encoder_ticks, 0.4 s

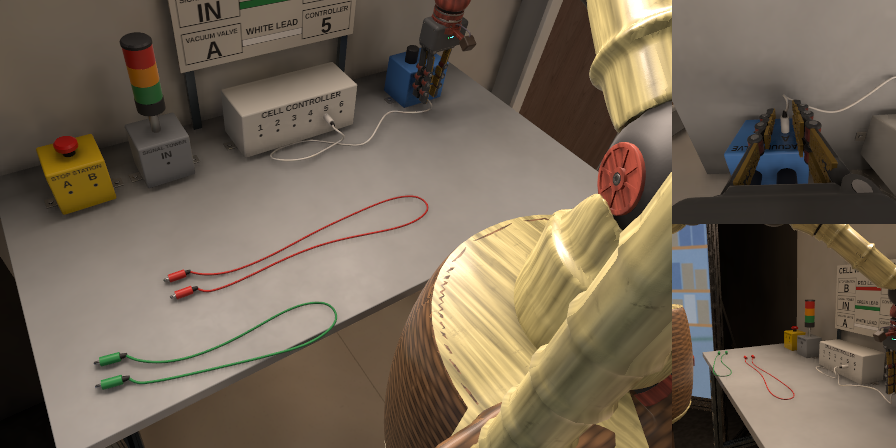R joints 30 67 15 47 2 49 -31, 725 -394 64, 4 0 -100, -1 100 0, 28. Torso joints 409. Base. Camera -58 388 729, 56 -39 -73, -51 -86 7
2389,2805,2219,2582,2066,2608,1690,28,409,0,0,2048

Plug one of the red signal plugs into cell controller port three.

2395,2711,2262,2674,2068,2568,1660,28,409,0,0,2048
